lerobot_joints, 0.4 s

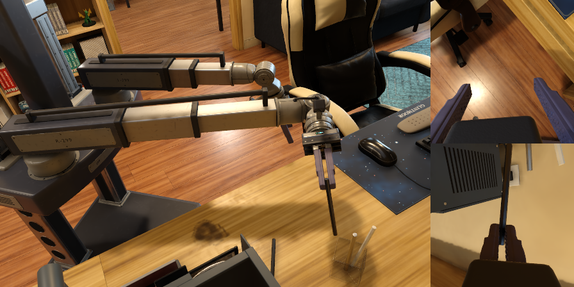R joints -17 174 183 -85 -97 -78, 816 -183 212, 17 -98 -8, 97 15 20, 7. L joints 5 63 97 0 -70 5, 689 228 8, 34 3 -94, 17 -99 3, 80. Torso joints 493. Camera 793 -670 721, -31 71 -64, 95 30 -12
{"right_j1.pos": -16.9, "right_j2.pos": 173.8, "right_j3.pos": 182.9, "right_j4.pos": -85.2, "right_j5.pos": -97.0, "right_j6.pos": -77.6, "right_grip.pos": 9, "left_j1.pos": 5.1, "left_j2.pos": 63.3, "left_j3.pos": 96.9, "left_j4.pos": -0.1, "left_j5.pos": -70.2, "left_j6.pos": 4.9, "left_grip.pos": 100, "t1.pos": 493.4}

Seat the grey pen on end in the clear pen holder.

{"right_j1.pos": -15.2, "right_j2.pos": 173.7, "right_j3.pos": 182.7, "right_j4.pos": -84.5, "right_j5.pos": -95.7, "right_j6.pos": -77.4, "right_grip.pos": 0, "left_j1.pos": 5.1, "left_j2.pos": 63.3, "left_j3.pos": 96.8, "left_j4.pos": -0.1, "left_j5.pos": -70.1, "left_j6.pos": 4.9, "left_grip.pos": 100, "t1.pos": 493.4}
